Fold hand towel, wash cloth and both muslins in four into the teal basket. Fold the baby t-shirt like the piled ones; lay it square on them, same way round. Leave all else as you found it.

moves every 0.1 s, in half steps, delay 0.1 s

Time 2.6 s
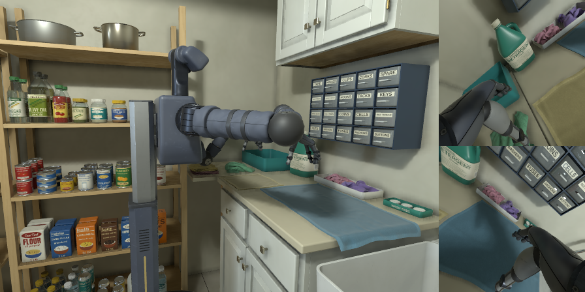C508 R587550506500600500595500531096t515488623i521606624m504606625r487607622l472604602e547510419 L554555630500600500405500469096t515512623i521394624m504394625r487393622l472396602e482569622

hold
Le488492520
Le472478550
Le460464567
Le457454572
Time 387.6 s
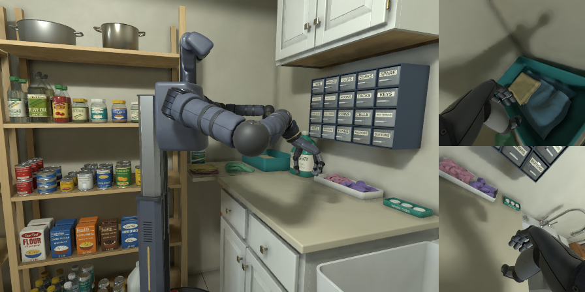C508 R585554481500600500600500497043t515518624i521576625m504576625r487576622l472578609e522516410 L584546672500600500500500400031t515476624i521430626m504430625r487430622l472428609e503497660

L500500502
hold
hold
L499498474500508500500t500508500i500492500m500492500r500491500l500492500
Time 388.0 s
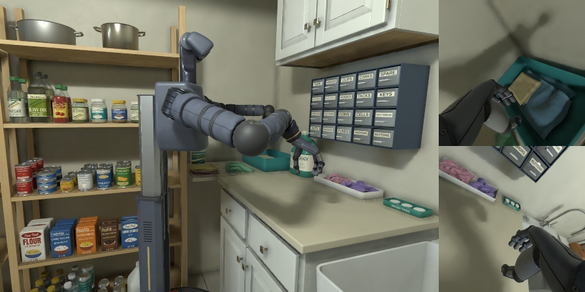C508 R585554481500600500600500497043t515518624i521576625m504576625r487576622l472578609e522516410 L584546673500600500500500400031t515476624i521430626m504430625r487430622l472428609e504497660

L496500450502518500500
L494500436504522500500
L494500432504522500500
L497500430504522500500
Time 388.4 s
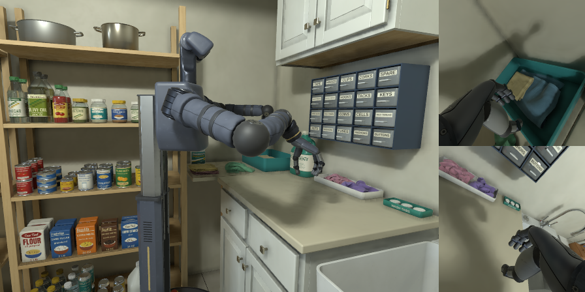C508 R584554481500600500600500497043t515518624i521576625m504576625r487576622l472578609e522516410 L583546662501600502488502401046t515484624i521423626m504422625r487422622l472420609e502497660

L499502428504524500500
L503504423504528500500
L504504423504528498500e518498496
L510502420504528498500e524494495
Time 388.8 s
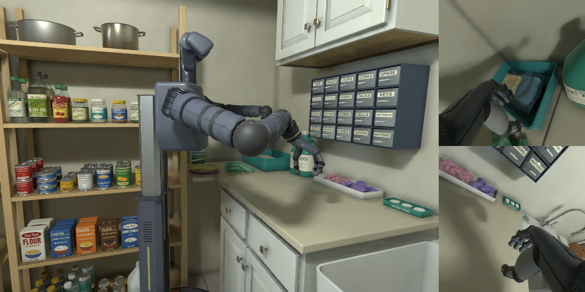C508 R585554481500600500600500497043t515518624i521576625m504576625r487576622l472578609e522516410 L583546646502600505469506405047t515484624i521422626m504422625r487421622l472420609e503497660

L514502420504530498500e531500488
L520506419506532497500
L524512418505534495500
L528516416507534493500
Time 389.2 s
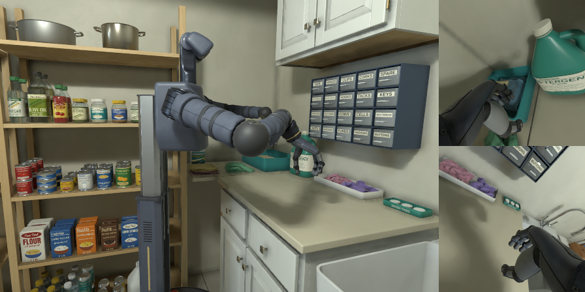C508 R584554481500600500600500497043t515518624i521576625m504576625r487576622l472578609e522516410 L587547629506599509448510415047t515484624i521422626m504422625r487421622l472420609e510497658

L528522416507534491500
L528528414507536491500
L528530416507536493500
L528532418507536493500
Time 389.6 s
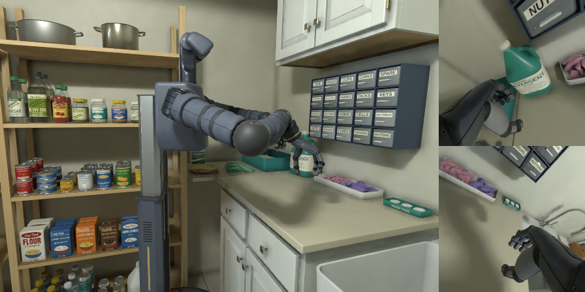C508 R584554481500600500600500497043t515518624i521576625m504576625r487576622l472578609e522516410 L593552611514598512429518432047t515484624i521422626m504422625r487421622l472420609e519501653

L529532422505534491500e539514473
L529530426505534491500
L530528432507532491500
L533530438505528491500
